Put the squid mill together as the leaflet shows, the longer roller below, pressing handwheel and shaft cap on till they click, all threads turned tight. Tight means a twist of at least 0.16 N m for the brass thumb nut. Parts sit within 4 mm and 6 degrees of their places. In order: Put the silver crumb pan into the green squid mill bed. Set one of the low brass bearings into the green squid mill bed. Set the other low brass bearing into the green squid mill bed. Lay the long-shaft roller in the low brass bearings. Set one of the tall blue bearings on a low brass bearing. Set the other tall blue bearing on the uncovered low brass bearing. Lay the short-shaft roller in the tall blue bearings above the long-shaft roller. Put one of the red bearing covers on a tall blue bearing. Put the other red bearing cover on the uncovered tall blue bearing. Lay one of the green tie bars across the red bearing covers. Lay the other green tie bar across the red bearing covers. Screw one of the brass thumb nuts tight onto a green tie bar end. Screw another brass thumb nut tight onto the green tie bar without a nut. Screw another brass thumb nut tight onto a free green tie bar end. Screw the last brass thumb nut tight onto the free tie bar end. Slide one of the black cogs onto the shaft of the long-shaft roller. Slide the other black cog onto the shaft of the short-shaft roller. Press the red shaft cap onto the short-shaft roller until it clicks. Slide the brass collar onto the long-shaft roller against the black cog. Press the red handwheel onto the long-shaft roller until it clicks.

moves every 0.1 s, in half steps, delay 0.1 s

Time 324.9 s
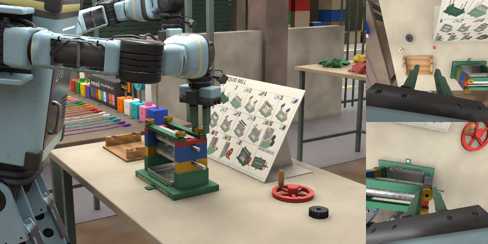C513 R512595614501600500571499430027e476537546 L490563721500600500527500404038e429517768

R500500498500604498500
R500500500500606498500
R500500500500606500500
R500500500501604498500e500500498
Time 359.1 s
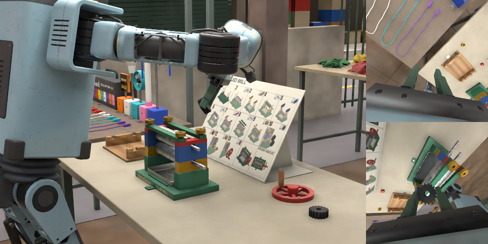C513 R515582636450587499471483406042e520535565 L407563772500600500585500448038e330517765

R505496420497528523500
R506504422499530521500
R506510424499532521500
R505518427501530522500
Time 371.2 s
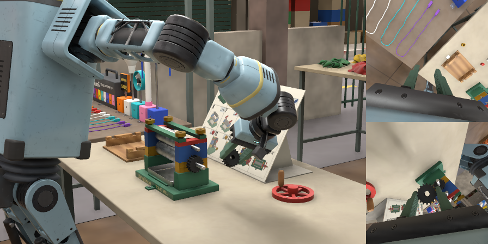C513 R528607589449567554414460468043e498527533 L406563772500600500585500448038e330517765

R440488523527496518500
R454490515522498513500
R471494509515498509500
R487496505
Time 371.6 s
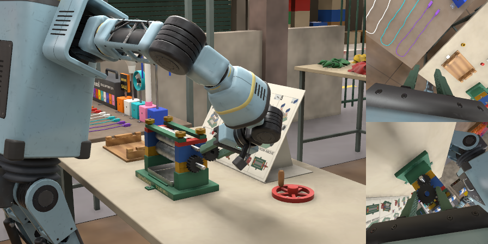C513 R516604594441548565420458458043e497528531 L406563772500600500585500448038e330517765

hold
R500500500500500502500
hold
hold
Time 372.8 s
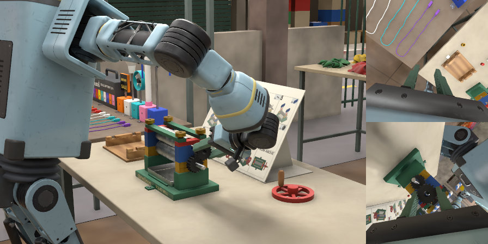C513 R511605598434542562427446459043e499530534 L407563772500600500585500448038e330517765

R491502515
R491500513
hold
R497500505
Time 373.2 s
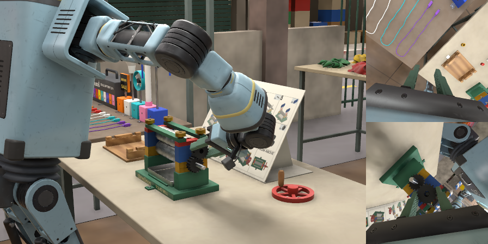C513 R509605601434542562427445459043e500530534 L407562772500600500585500448038e330517765

hold
R500500500
R500500500
R498500507
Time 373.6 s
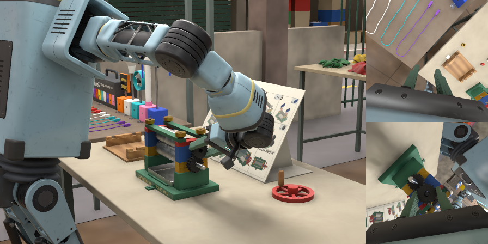C513 R509605601434542562427445459043e500530534 L406563772500600500585500448038e330517765

R493500514
R490500517
R489500515
R491500513
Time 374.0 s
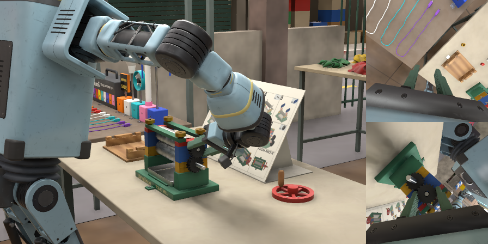C513 R507605604434542562427445459043e500530534 L406563772500600500585500448038e330517765

R493500512
hold
hold
hold
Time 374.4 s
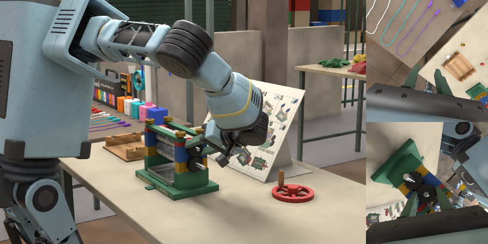C513 R506605606434542562427445459043e500530535 L407563772500600500585500448038e330517765

R500500500500500500515
hold
hold
hold
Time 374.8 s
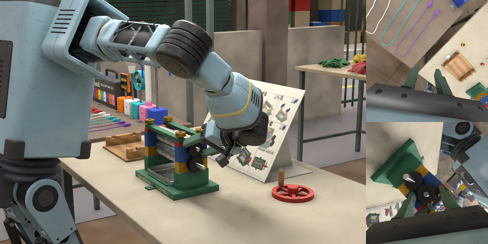C513 R506605606434542562427445459058e500530535 L406563772500600500585500448038e330517765

R506498492
R516494480
R528490464497498497500
R541488451494492493500
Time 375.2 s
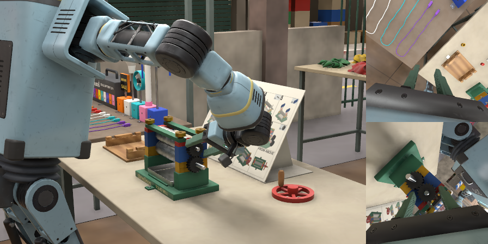C513 R508604603434542562427445459058e500530534 L406563772500600500585500448038e330517765

R551484457493484487500
R559480479489476480500
R560480508486474477485
R554484534486474475500
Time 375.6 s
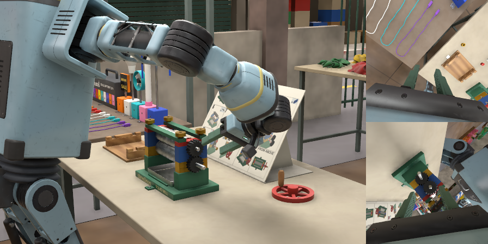C513 R520600596432554550427450453058e501530535 L406562771500600500585500448038e330517765

R542490552487474474500
R530494563489474474500
R519500569489474474500
R512504573489474472500
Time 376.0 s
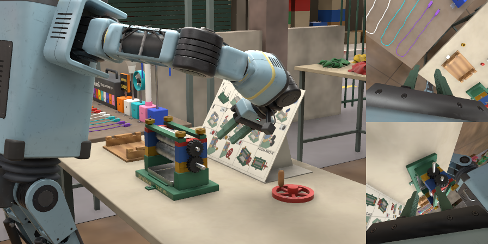C513 R528598608436570531428460443043e508533543 L407563772500600500585500448038e330517765

R504510575489476472500
R498512575491476471500
R494514576491476471500e529506552
R490516575491476471500e531502558
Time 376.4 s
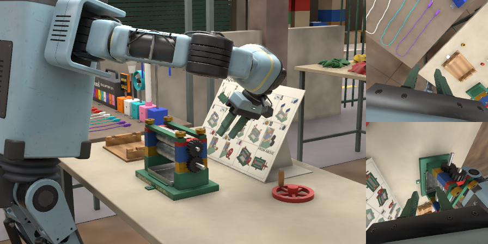C513 R529600624449585514432470433043e515536553 L407563772500600500585500448038e330517765

R486518576493476471500
R482520577493476471500
R480520577493476471500
R478522578495476470500
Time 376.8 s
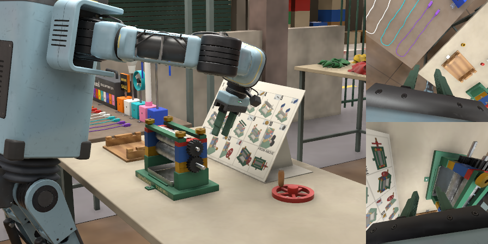C513 R526604641467594500440479423043e521537567 L406562772500600500585500448038e330517765

R476522578495476470500
R474522578495476470500
R472522579495476470500
R470522579497476470500
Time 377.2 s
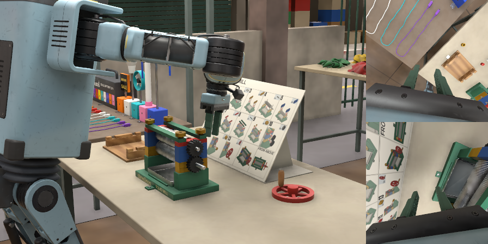C513 R521609658490599492451488414043e525540585 L407562772500600500585500448038e330517765

R469524582497476472500
R469524582497476472500e490508603
R467524584497476472500e483506605
R466522587499476471500
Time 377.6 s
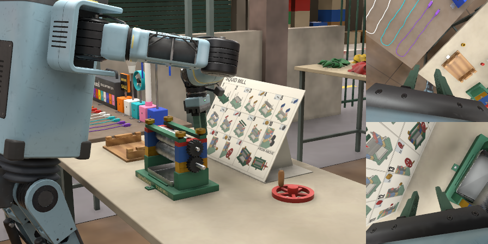C513 R514614676513599489466494406043e524543606 L407562772500600500585500448038e330517765

R464526587499474471500
R464526589499474471500
R462526590499474471500
R462526590502474473500
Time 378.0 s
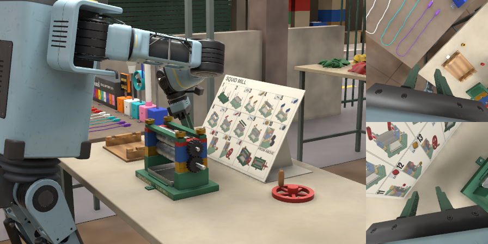C513 R506620695535593492483498401043e517546629 L407563772500600500585500448038e330517765

R468524578501478479500
R477516557501484485500
R487510532502490491500
R495504512
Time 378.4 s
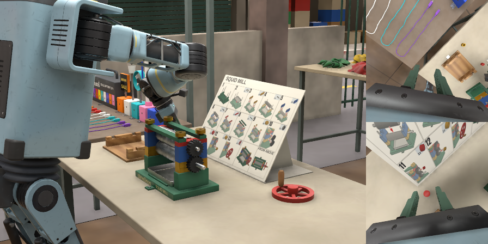C513 R500624710549587498498500400043e505550646 L406563772500600500585500448038e330517765

hold
R502500500500500500500
hold
hold
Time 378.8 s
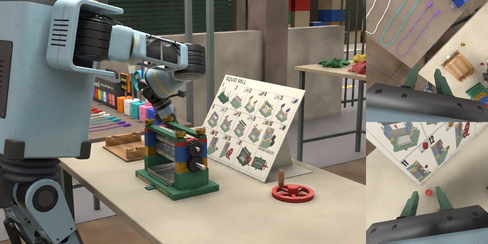C513 R500625711550587499499500400043e504550647 L407562772500600500585500448038e330517765

R500514500
R502528500
R502542500e489516505
R502548501
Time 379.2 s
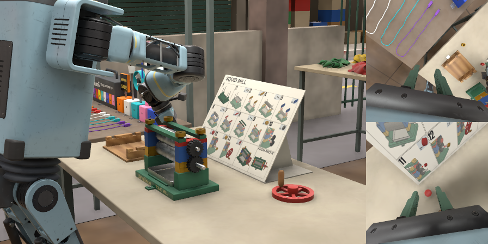C513 R500629711550587499499500400043e504552647 L406563772500600500585500448038e330517765

R500544500
R500532500
R500516500
hold
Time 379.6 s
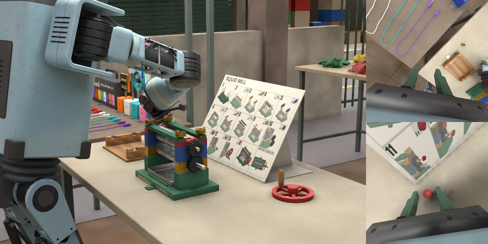C513 R500637711550587499499500400043e501556648 L406563772500600500585500448038e330517765

R500500500
R500500500500500500460
R500500500500500500460
R500500500500500500460
hold
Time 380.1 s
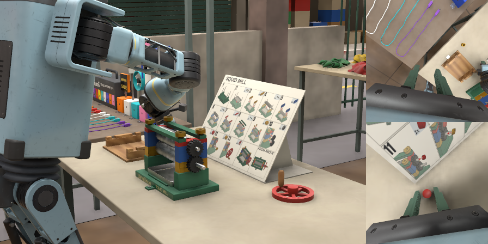C513 R500637711550587499499500400026e501556648 L406563772500600500585500448038e330517765

hold
hold
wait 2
R500484500
R501466498501502504500
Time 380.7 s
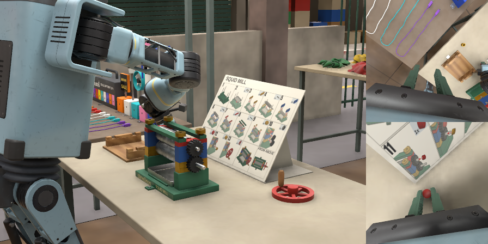C513 R500637711550587499499500400020e501556648 L406563772500600500585500448038e330517765

R504442484505506513500
R509426469508510523500
R517422451511512528500
R521428435513514530500
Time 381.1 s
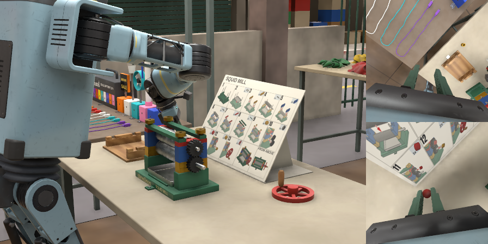C513 R502623707540592502494504400020e508550642 L406563772500600500585500448038e330517765

R525436424513514530500e562464386
R527442419515512529500e552468378
R527448417515512529500e540476369
R527450417517512527500e527480366
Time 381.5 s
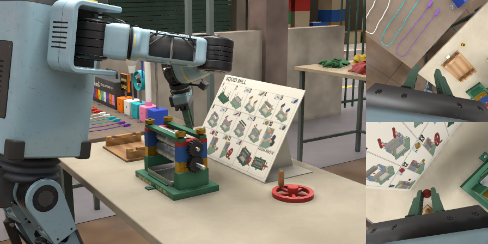C513 R507610690520598510483513402020e522542618 L406563772500600500585500448038e330517765

R526452415519512526500e515480362
R526456413519512526500e502482359
R526458413519512526500e488482361
R526456411520512524500e472480363
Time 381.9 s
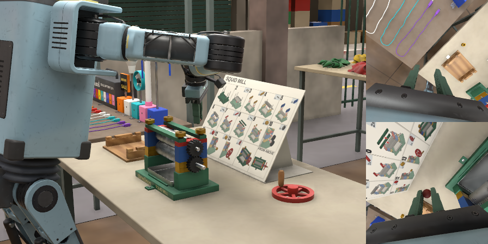C513 R513600671502597523470522407020e525538588 L407563772500600500585500448038e330517765

R523462410520512524500e460480364
R521462410522510523500
R519466409522510521500
R518468407522512521500
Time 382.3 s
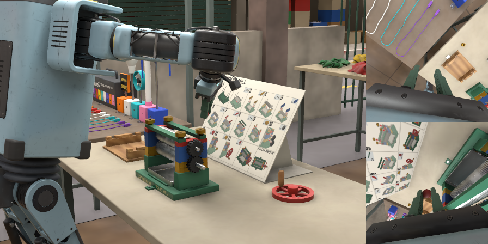C513 R517591652488591539458531415020e517534558 L407563772500600500585500448038e330517765

R516470405524512521500
R511476403526512520500
R507484402525512519500
R500492401525512517500e410480429
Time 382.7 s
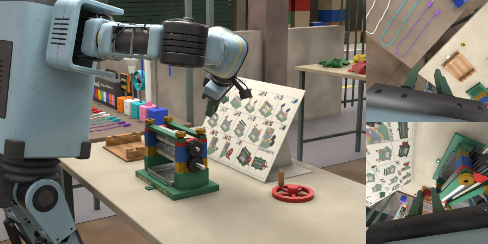C513 R520585631480580556446539425020e500528535 L406563772500600500585500448038e330517765

R495504402527512516500e411490440
R489520406529512516500e421498454
R483538414528510514500e434506467
R481548422528510512500e444514473
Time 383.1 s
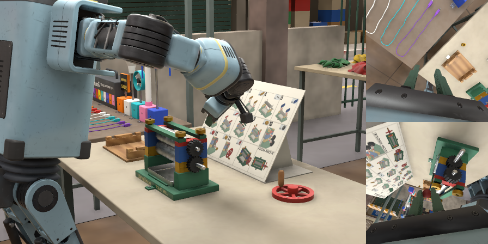C513 R519588610477564573434545440020e481525521 L406563772500600500585500448038e330517765

R478562435526512512500e461528483
R481566447525510510500e475536490
R485556463518508508500
R490536478511504503500
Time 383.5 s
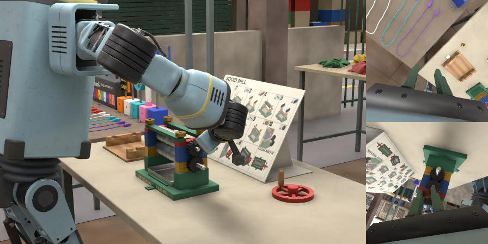C513 R514601596479547586426550455020e472530517 L406563772500600500585500448038e330517765

R496518491504502501500
hold
hold
R500500500
R499500502
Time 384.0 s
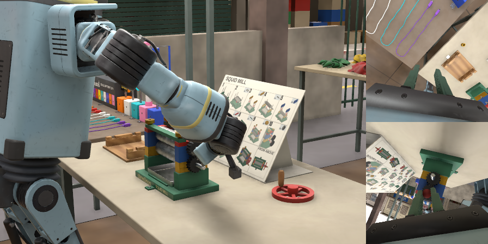C513 R513604594480543588425551458020e471533517 L406563772500600500585500448038e330517765

R495502512
R491504521
R488504526
R487504524
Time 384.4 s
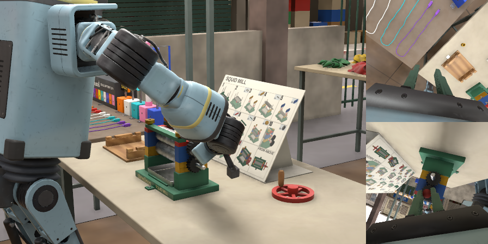C513 R512605597480543588425551458020e472533517 L406563772500600500585500448038e330517765

R489502521
R492500516
hold
R499500502
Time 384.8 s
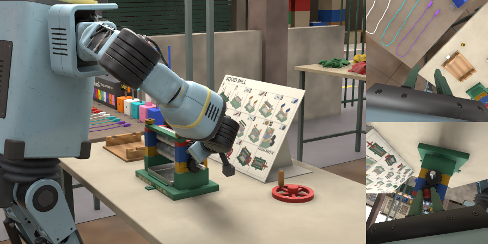C513 R510605602480543588425551458020e473533517 L406563772500600500585500448038e330517765

hold
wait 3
R499500504
R496500509
R493500512
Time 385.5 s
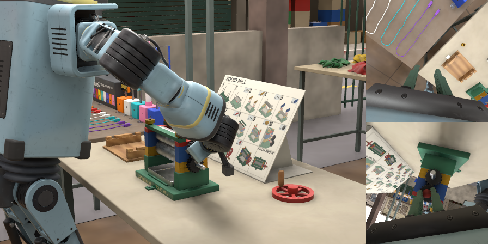C513 R510605602480543588425551458020e473533518 L406563772500600500585500448038e330517765

R493500512
R490500517
R488500519e500506500
hold
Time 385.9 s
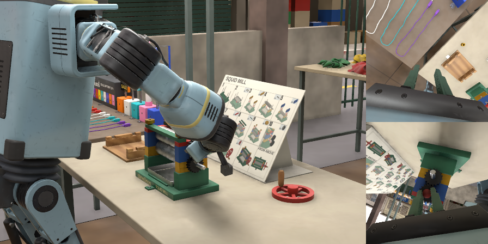C513 R509605603481544588425551458020e473532517 L407562771500600500585500448038e330517765

hold
hold
R493500512
R495500505
R500500500
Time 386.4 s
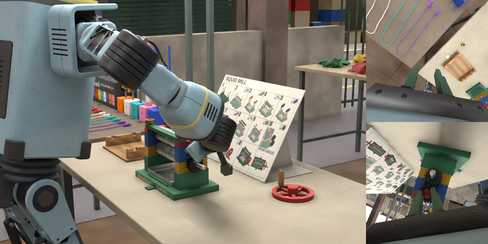C513 R509605603480544588425551458020e473533517 L407562771500600500585500448038e330517765

R505500495
R505500495
hold
hold
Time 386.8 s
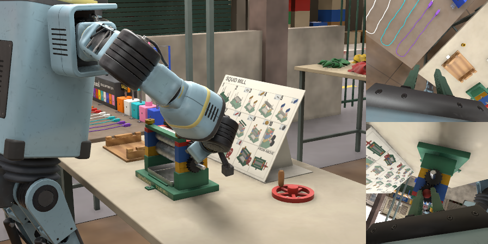C513 R510605602480543588425551458020e473533518 L406563772500600500585500448038e330517765

hold
hold
R501500498500500500512
hold
hold
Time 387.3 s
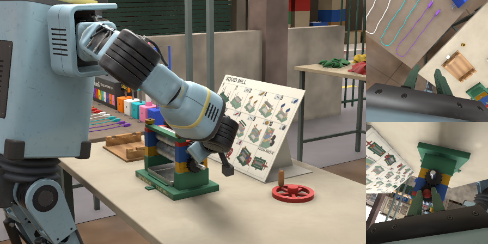C513 R510605602480543588425551458029e473533517 L406563772500600500585500448038e330517765

hold
R500498498
R505496486
R513492470
R522484445498494499500
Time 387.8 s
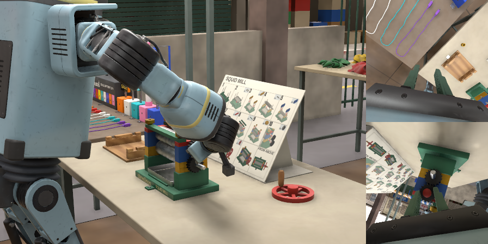C513 R510605601480543588425551458032e473533517 L406563772500600500585500448038e330517765

R527470434493486496500e491486496
R524444455490478492500e498480499
R516422490487472489512e507472502
R503420530485468487500e516474506
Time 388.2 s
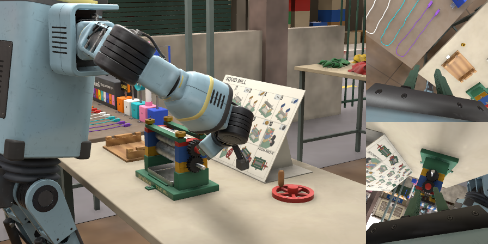C513 R515597589474548584431551449032e471530516 L407563771500600500585500448038e330517765

R494430559484468485500e530482511
R486442578486470485500e539490515
R482452585487470482500e549496523
R479468590487470482500e561502532
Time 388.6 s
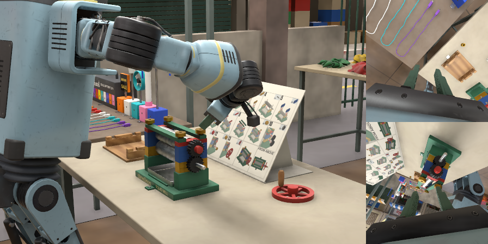C513 R515582600462561569451550429044e476525519 L406562772501600500585499448038e330517765

R478476594487472481500e567506537
R476482596489472480500
R476492595489472480500
R476498595490472478500
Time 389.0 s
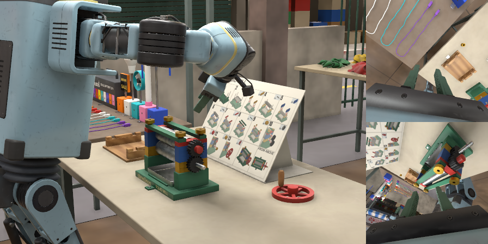C513 R510576620458573554475548416044e491526527 L406562772500600500585500448038e330517765

R473502593492474477500
R473506593492474477500
R473510593492472477500
R473516593494472475500e568508609
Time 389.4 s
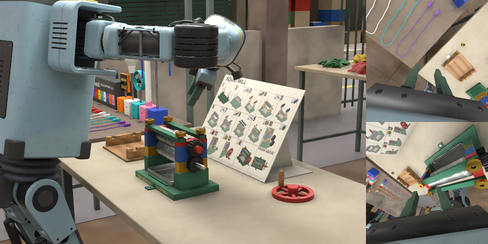C513 R505576641462583539501543410044e509529544 L406562772500600500585500448038e330517765

R475518593496474474500
R475520593496474476500
R473524591496474476500
R473524591498472476500
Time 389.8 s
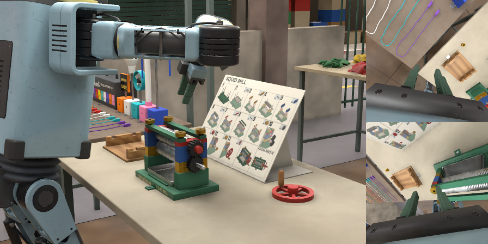C513 R499580661471591528527536411044e522531569 L406563772500600500585500448038e330517765

R473524591500472475500
R475528591502472475500e506500618
R475530591502472475500e498500616
R473530591503472477500e490504612
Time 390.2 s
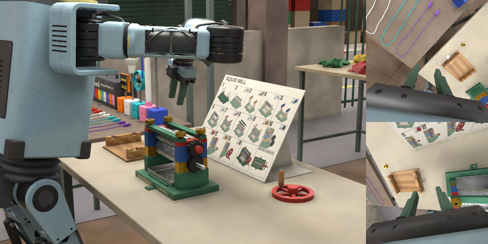C513 R493586681483596522551528419044e526533596 L407562772500600500585500448038e330517765

R473534593505472478500e483508607
R473534593507472478500
R473534591507472478500
R473536591509470479500
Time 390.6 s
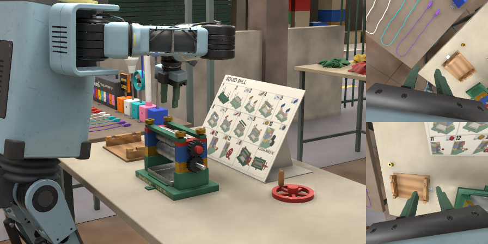C513 R488593701495597522572519433044e522534620 L407563772500600500585500448038e330517765

R471538592510470481500
R471540592510470483500
R473542591512470483500
R473546591513468485500
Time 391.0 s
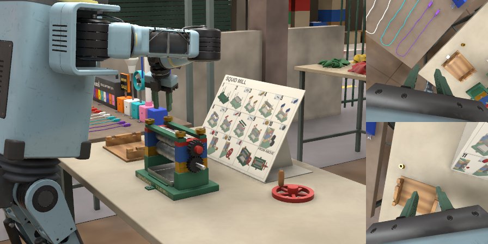C513 R481601722503596528587511452044e513538639 L406562772500600500585500448038e330517765

R471546592515468486500e447524560
R471548592516468488500
R471550590516468490500
R471556583517468492500
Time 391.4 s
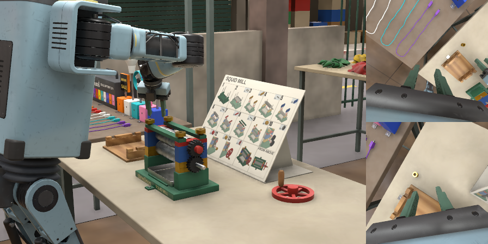C513 R475611742506592538597504475044e502543652 L406562772500600500585500448038e330517765

R475552576517472494500
R483542558513478495500
R490528535508486498500
R496514517504494501500
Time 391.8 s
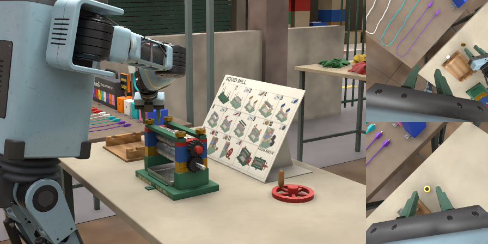C513 R469621758502588548600500496044e489552661 L406563772500600500585500448038e330517765

hold
R500502500502500500500
R501502498
R501502498500500500500
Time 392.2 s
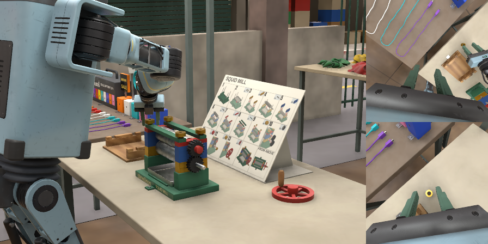C513 R469623760501587550600500499044e487553662 L407562772500600500585500448038e330517765

R502502500
R500514500
R500530500
R502544500
